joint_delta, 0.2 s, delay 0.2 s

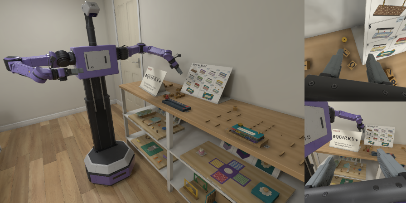R joints 142 89 30 117 150 86 -135, 372 -203 327, -18 98 -7, 95 19 23, 94. L joints 78 122 90 110 41 71 44, 311 714 184, 25 52 -82, 90 -43 0, 52. Torso joints 825. Base. Camera 1530 -387 505, -79 50 -35, 55 84 -5

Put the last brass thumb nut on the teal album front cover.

R499498499499502500498500 L546472356374531341508500 B500500500
